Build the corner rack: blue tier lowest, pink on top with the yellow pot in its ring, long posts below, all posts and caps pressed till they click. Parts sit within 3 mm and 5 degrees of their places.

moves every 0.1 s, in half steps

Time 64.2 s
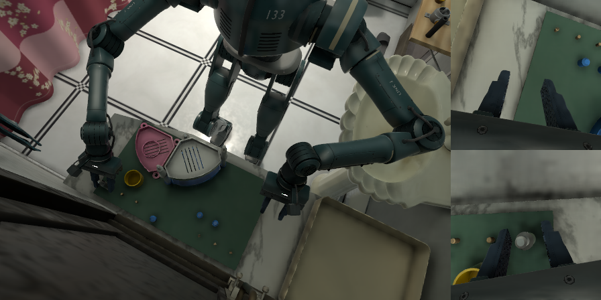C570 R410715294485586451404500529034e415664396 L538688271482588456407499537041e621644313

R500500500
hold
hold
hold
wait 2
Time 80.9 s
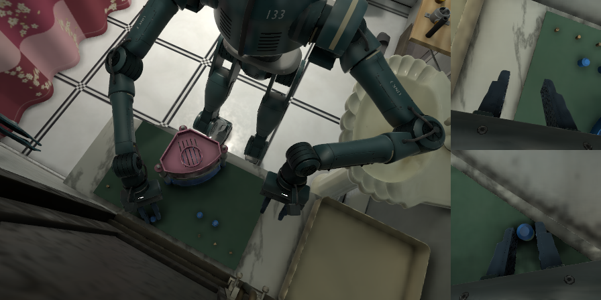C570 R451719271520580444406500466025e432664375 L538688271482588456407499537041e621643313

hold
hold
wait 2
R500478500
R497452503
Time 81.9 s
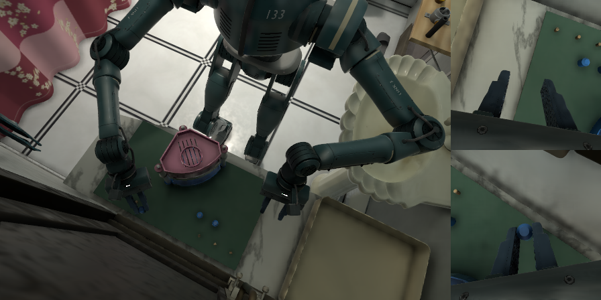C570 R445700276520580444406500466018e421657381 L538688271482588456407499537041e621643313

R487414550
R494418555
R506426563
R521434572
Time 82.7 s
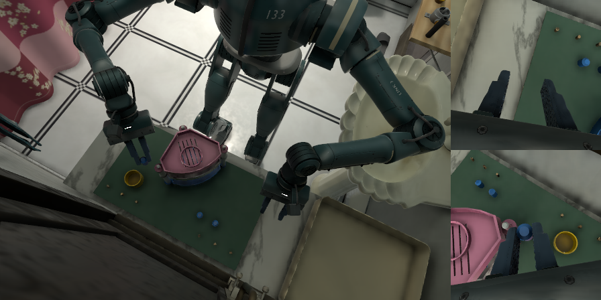C570 R453672305520580443406499467018e407647400 L538688271482588456407499537041e621643313

R561484578502496499500
R563488579
R564496577501492497500
R563504573502488499500
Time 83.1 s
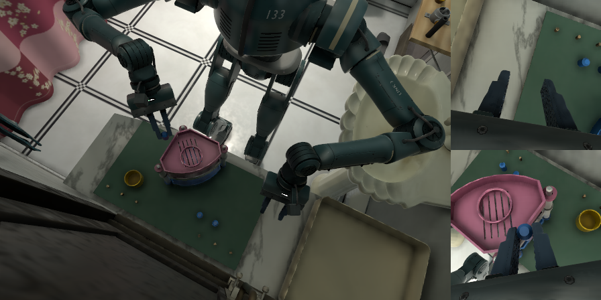C570 R465669320521580444406500465018e405647405 L538688271482588456407499537041e621643313

R552516558502486499500
R538522538500488500500
R521516519500492500500
hold
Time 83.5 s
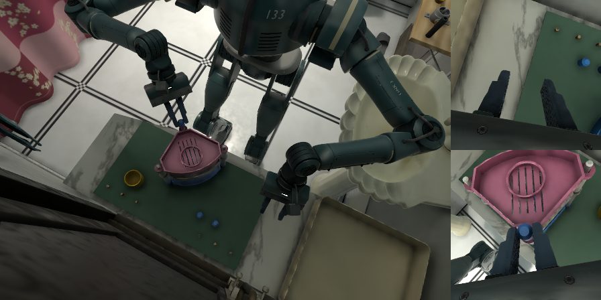C570 R475672331526580446410500456018e405649407 L538688271482588456407500537041e621643313

hold
hold
R500504500499500498500
R500510500
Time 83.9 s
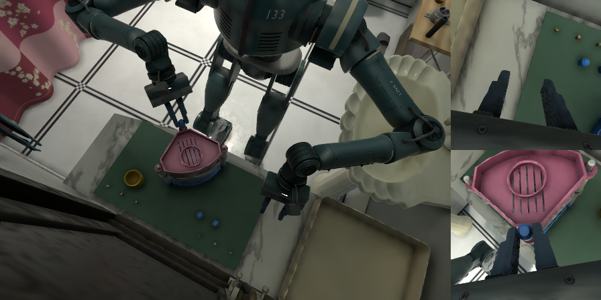C570 R475673331527580446410500456018e405649407 L538688271482588456407499537041e621643313

R498516501
R499516498
R500516500
R502514499
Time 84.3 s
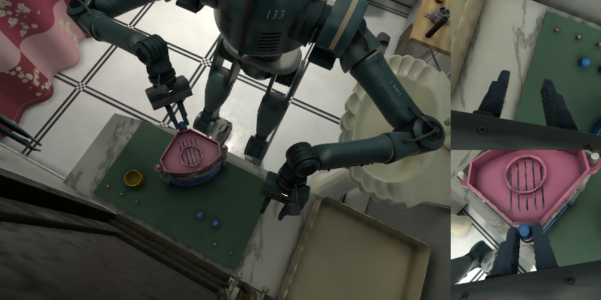C570 R475676331527580446410500456018e405651408 L538688271482588456407499537041e621643313

R500510500
hold
hold
hold
R500508500
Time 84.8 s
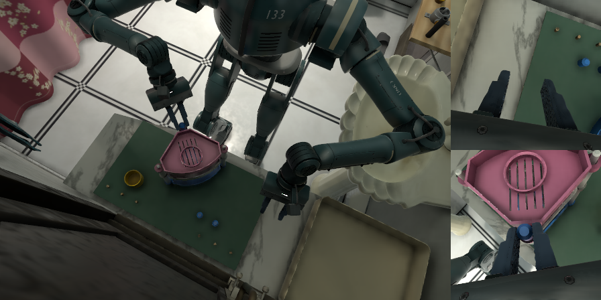C570 R475677331527580446410500456018e405651409 L538688271482588456407499537041e621643313

R500514500
R500516500
R498520501
R498524501
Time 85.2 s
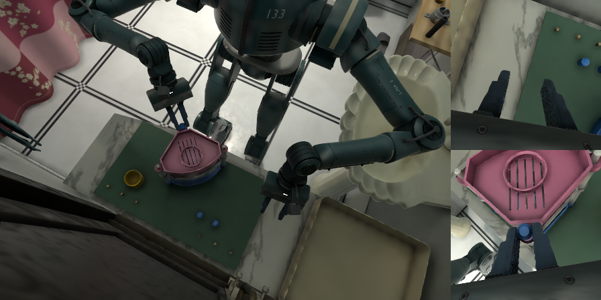C570 R475678331527579444410500456018e405652410 L538687272482588456407499537041e621643313

R498528501
hold
hold
R500514500
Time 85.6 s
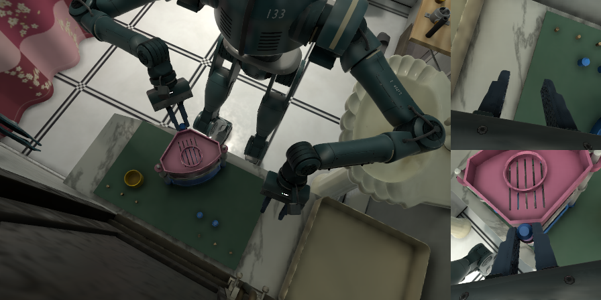C570 R475678331527578444410500456018e405653410 L538688272482588456407499537041e621643313

R499504498
R499502498
R500502500501500502510
hold
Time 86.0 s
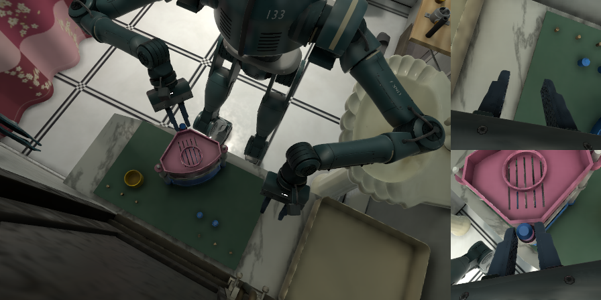C570 R475679331527580446410500456027e405652409 L538688271482588456407500537041e621643313

hold
hold
R500494500502502499500 L497502499500502500497
R502476499502510499500 L479512496500506500500
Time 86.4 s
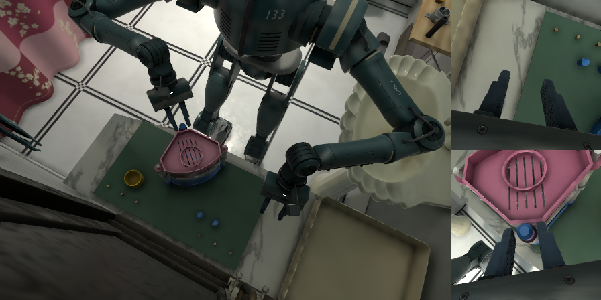C570 R475678331526580446410500457028e405652408 L537688271482588456407499538038e621643313

R499456498503520501500 L456526495498514501500
R483454496503528503500e499468474 L435540491498522501500
R462464497505534502512 L419550490496526502500e443520475
R436484493505536502500 L410552489496528502500
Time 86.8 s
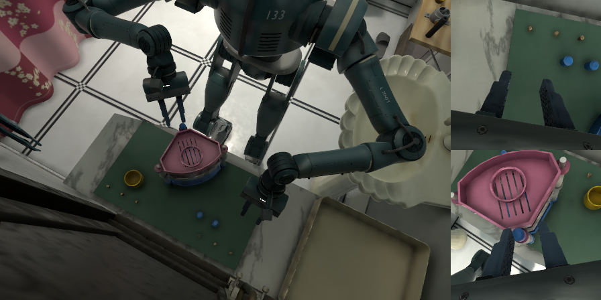C570 R469669331513582444402500478036e405647404 L522697270474587459415500553038e612648308

R415502491505536502500 L409550488496528502500
R404512490504536500500 L412552489496526502500
R396520491506538499500 L415550490497526503500
R399524494506536499500 L429540492499522503500
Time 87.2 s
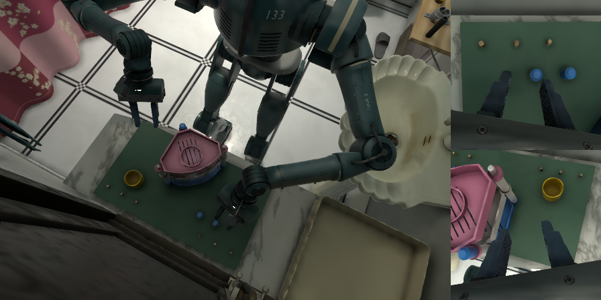C570 R451671329499584446400500502040e403646412 L505707268466586462426500567038e597654305

R404528496504536500500 L447530495499516503500
R410532500504536500500 L472514497498508501500
R417538504506536499500 L493504499498504501500
R422540506506536499500
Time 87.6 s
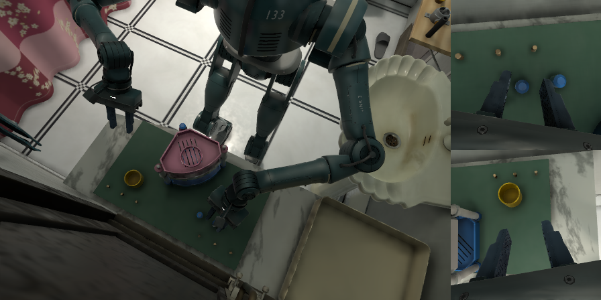C570 R429679330484587453405500532040e402646419 L498711267462586465431500573038e591656304

R432542508504536500500
R439540510504534498500
R451534508504528498500
R474520505
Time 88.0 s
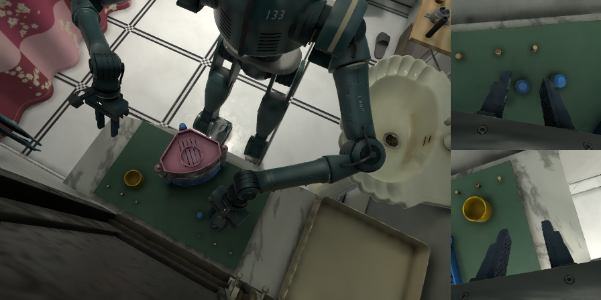C570 R417687332475588460415500553040e402648422 L498711267462586465431500573038e592656304

R493508503500504500500
R500500500
hold
L500504500
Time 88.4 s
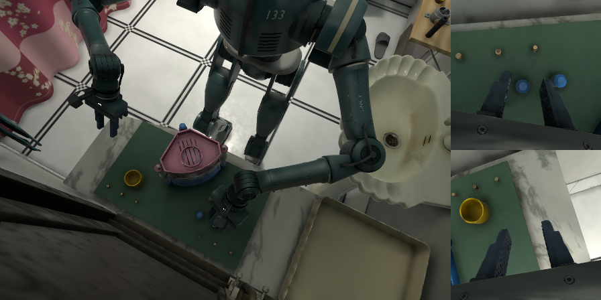C570 R417688332475588460415500553040e402649422 L498711267462586465431500573038e592656304

L500520500
L500536500
L500538500
L500528500
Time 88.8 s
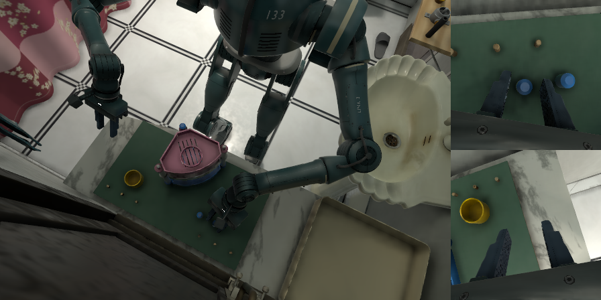C570 R417688332475588460415500553040e402649422 L498717267462586465431500573038e591658305

L502516499
hold
hold
L500498500500498500463
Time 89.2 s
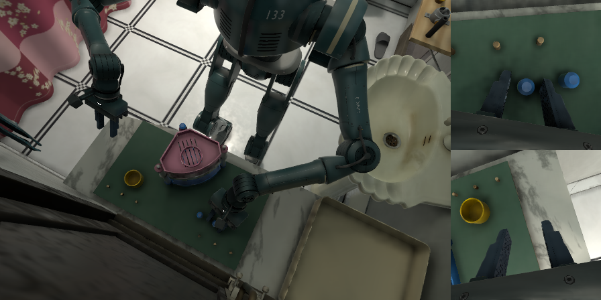C570 R417688332475588460415500553040e402649422 L498719267462586465431500573038e591659306

hold
hold
hold
hold
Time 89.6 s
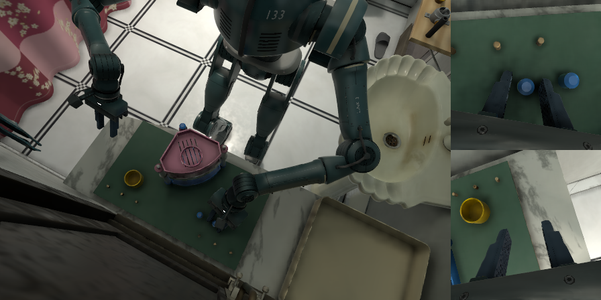C570 R417688332475588460415500553040e402649422 L498718267463586464431500572035e591659306

hold
hold
hold
hold
hold
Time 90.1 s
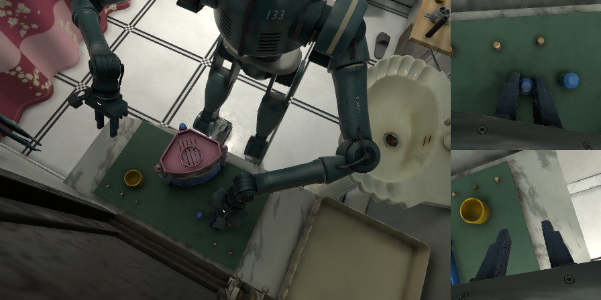C570 R417688332475588460415500553040e402649422 L498718267463586464431500572018e591659306

L500478500
L496454502500502500500
L478432514502508499500
L460420529502514499500
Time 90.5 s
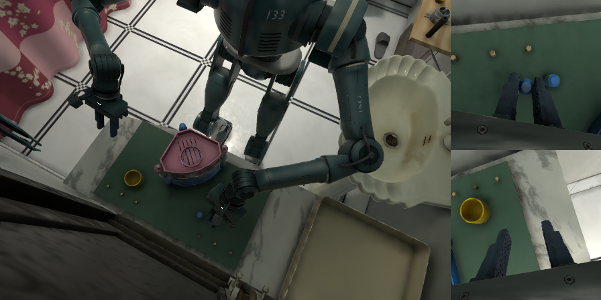C570 R417688332475588460415500553040e402649422 L495707269461586466434499575018e591656304

L454414534500516500500e474460485
L457414532500516500500
L459414531500514500500
L456416535500512500500
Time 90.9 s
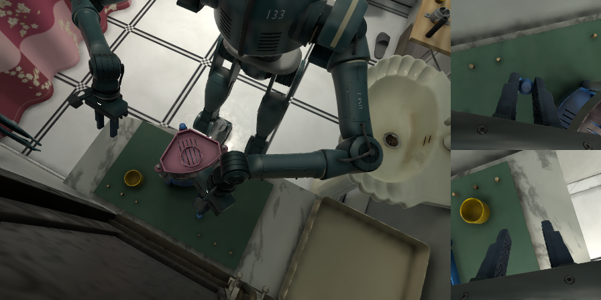C570 R417688332475588460415500553040e402649422 L485688276458586470442500582018e585648302

L454420540500512500500
L453426547500510500500
L451440557500508500500
L447454567500506500500
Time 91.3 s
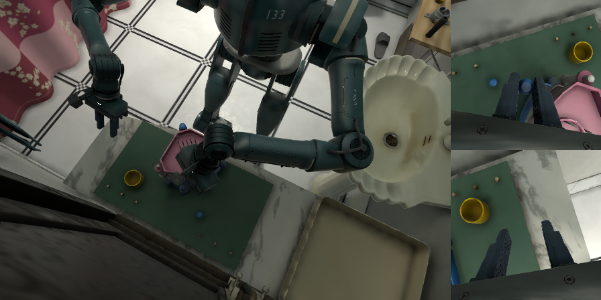C570 R417688332475588460415500553040e402649422 L476675286456586473448500585018e575641300

L447474574500506500500
L448488575500510500500
L458502562500512500500
L470508546501514502500
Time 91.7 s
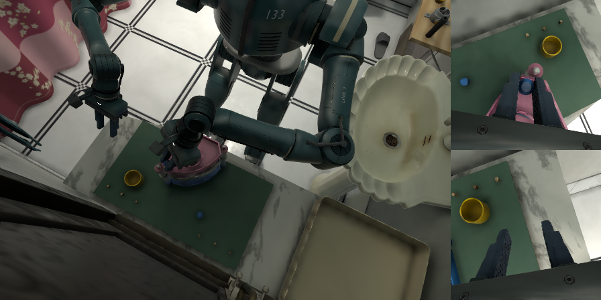C570 R417688332475588460415500553040e402649422 L465671303454586477455500589018e564639302

L484508524501510502500
hold
L500500500
hold
L497500499
L486500493
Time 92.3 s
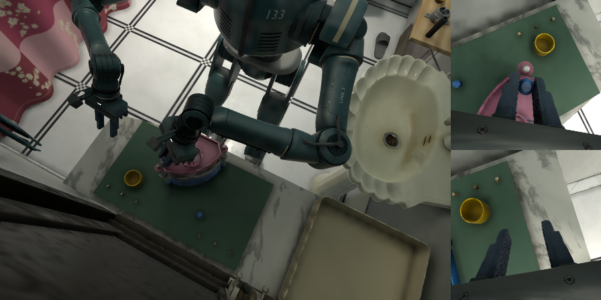C570 R417688332475588460415500553040e402649422 L464672305453585478458500591018e562640302

L476502486
L475504487
L481506491
L489506494
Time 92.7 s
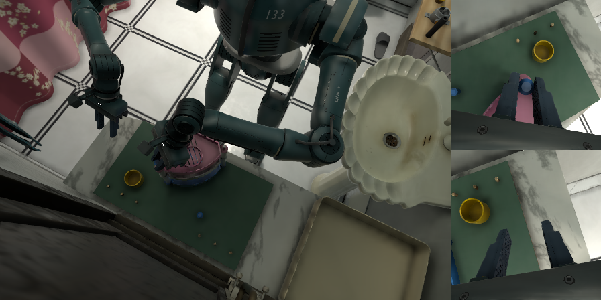C570 R417688332475588460415500553040e402649422 L459673302453586478458500591018e558640303

L497508497
L500512500
L500514500
L500516500
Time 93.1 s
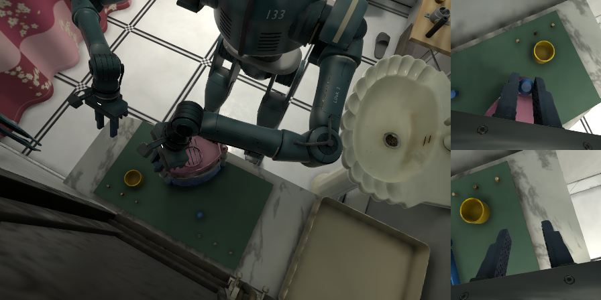C570 R417688332475588460415500553040e402649422 L458675302453585478458499591018e558641303

L500514500
L500510500
L500504500499500498500
L500500500
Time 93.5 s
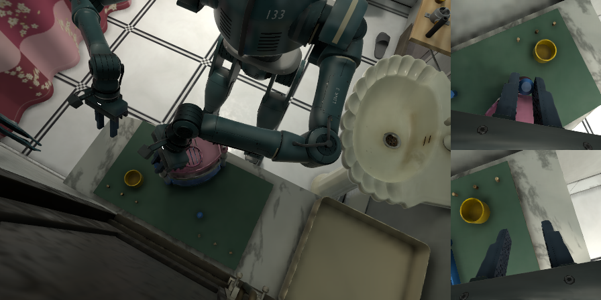C570 R417688332475588460415500553040e402649422 L458677302453586478458500591018e558642303

hold
L500500500
L500508500
L500514500
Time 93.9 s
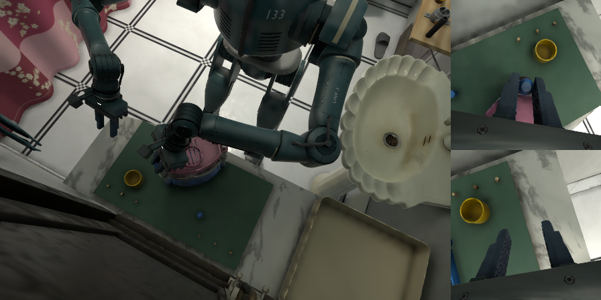C570 R417688332475588460415500553040e402649422 L458678302454586478458500591018e558642304

L500516500
L502520499
L502526499
L502530499
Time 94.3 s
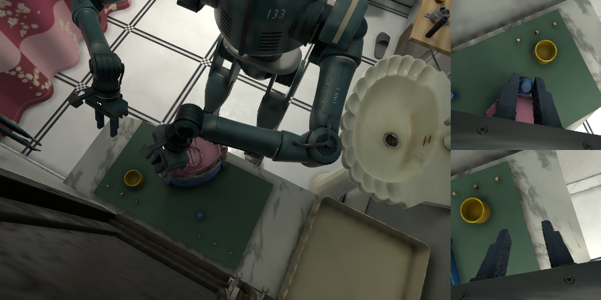C570 R417687332475588460415500553040e402648422 L458678302452585477458500591018e559643303

hold
hold
L500514500
L500502500
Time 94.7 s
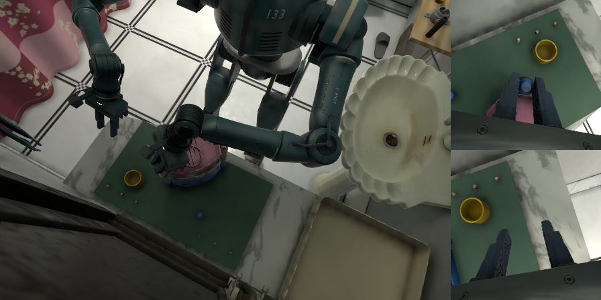C570 R417688332475588460415500553040e402649422 L458678302453585478458500591018e558643303

L500500500501500497500
L500500500500500500510
hold
hold
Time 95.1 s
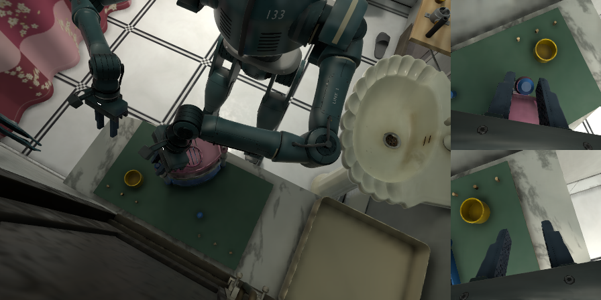C570 R417688332475588460415500553040e402649422 L458679302453586478458500591028e558643304

hold
L501496502
L507478506
L515462504
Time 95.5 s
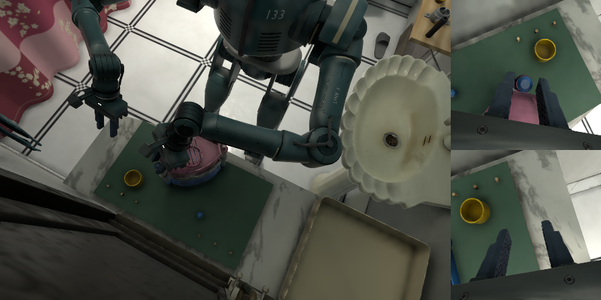C570 R417688332475588460415500553040e402649422 L459675302453585478458500591028e559642303

L530458489
L545468469500500500510
L555486447
L561506430
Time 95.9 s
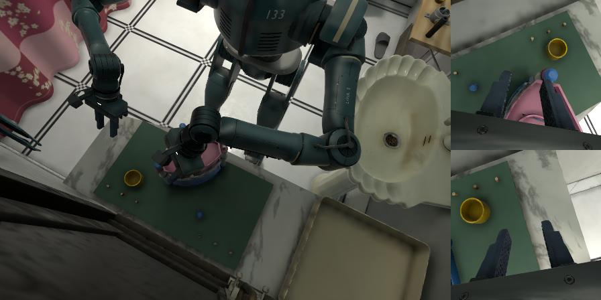C570 R417688332475588460415500553040e402649422 L468670296453585478457500590038e567639301

L557526427500498500500
L554540430500496500500
L550558441501492497500e548516501
L543574453501488497500e537524504
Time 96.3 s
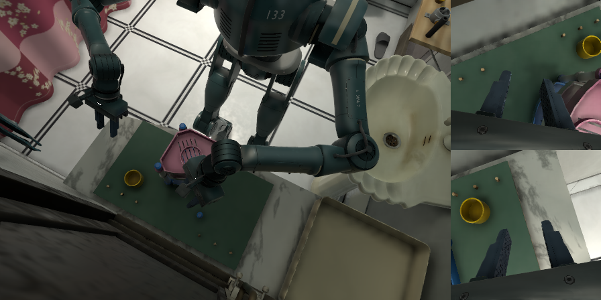C570 R417688332475588460415500553040e402649422 L479678281454586477455500589038e579643300

L532586464500486500500
L524594476500484500500
L518596486501482497500
L514592492501484497500
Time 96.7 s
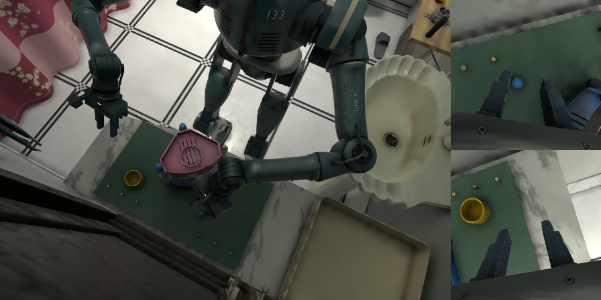C570 R417688332475588460415500553040e402649422 L485701275459587472443500582038e583651302

L509576496500488500500
L507554497500490500500
L504528498
L502508499500498500500
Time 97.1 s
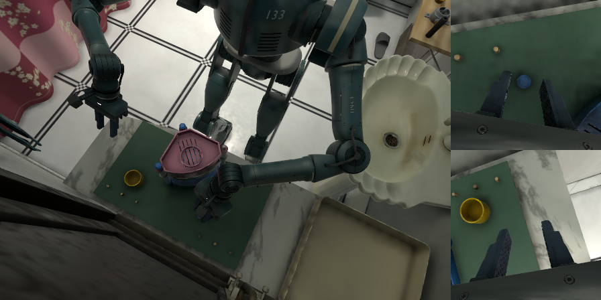C570 R417688332475588460415500553040e402649422 L487711274460587470439500579038e583657304

L500500500
hold
L498502501
L500518500
L501536502
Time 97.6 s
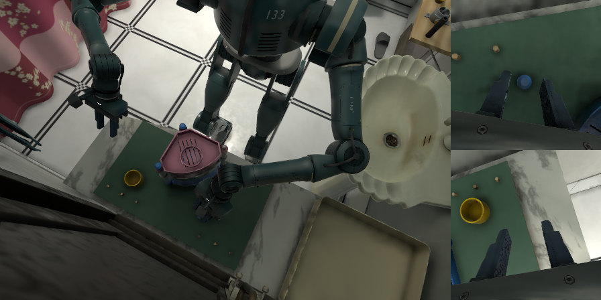C570 R417688332475588460415500553040e402649422 L487713274460587469438500579038e583658304

L501538502
L500528500
L500514500
hold
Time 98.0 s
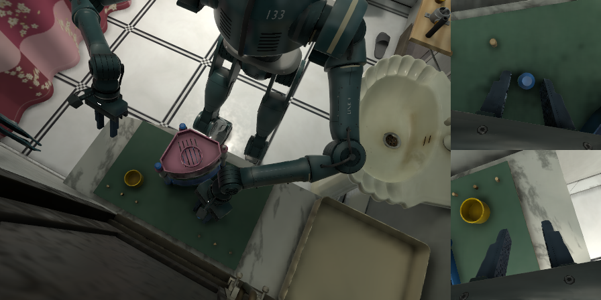C570 R417688332475588460415500553040e402649422 L487719275460587470438500579038e582660305

hold
L500500500500500500462
hold
hold
hold
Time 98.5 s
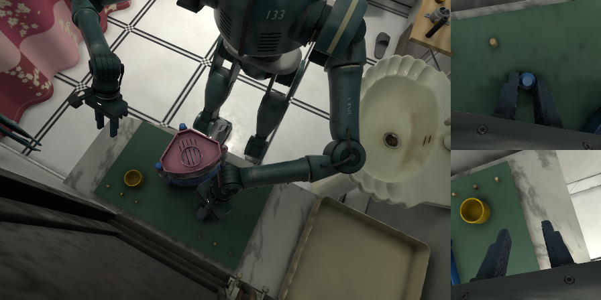C570 R417688332475588460415500553040e402649422 L487719275460587469438500579019e582660305

hold
hold
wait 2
L500478500
L503454501500502500500
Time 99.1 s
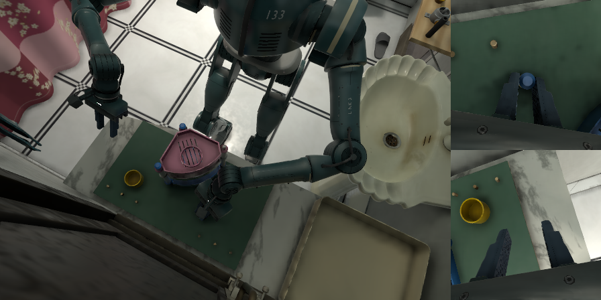C570 R417688332475588460415500553040e402649422 L487715274460586469438500579018e583660305

L521434513500508500500
L538424527500514500500
L544418535500516500500e557456495
L540418537502516499500
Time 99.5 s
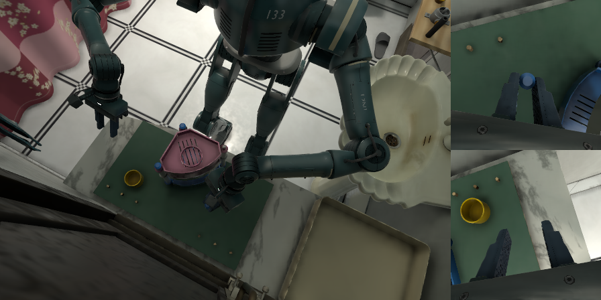C570 R417688332475588460415500553040e402649422 L495699280457586473447500584018e592652303

L535422539502516499500
L533422545500518500500
L532424554500520500500
L527430562502522499500
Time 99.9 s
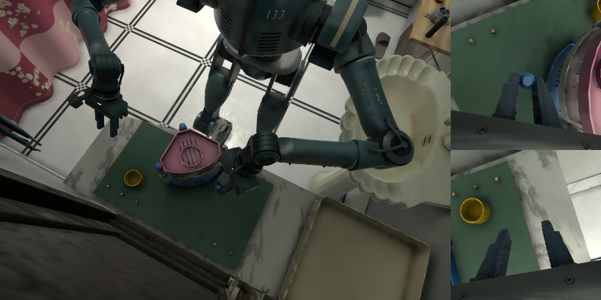C570 R417688332475588460415500553040e402649422 L502682290454586479459500591018e601645304

L521440572502524499500
L514450581500524500500
L510464587500522500500
L506474589502522499500e504484498
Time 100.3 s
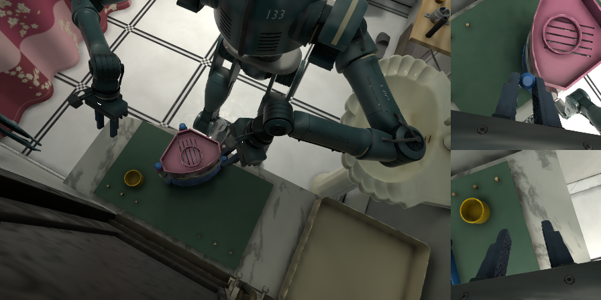C570 R417688332475588460415500553040e402649422 L505672308451586487475500597018e605640305

L501492572502514499500
L498506551500508500500
R500500500 L497508528
L500504509
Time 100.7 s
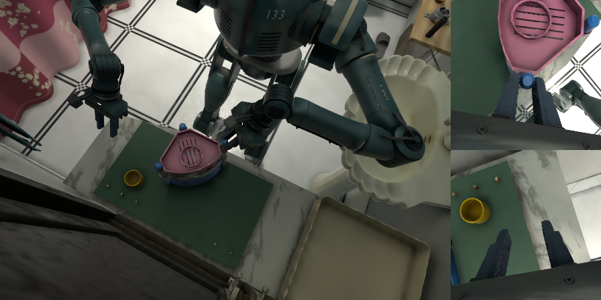C570 R417688332475588460415500553040e402649422 L505672318450586490480500598018e604640304

hold
hold
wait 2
L499506498
L497512499
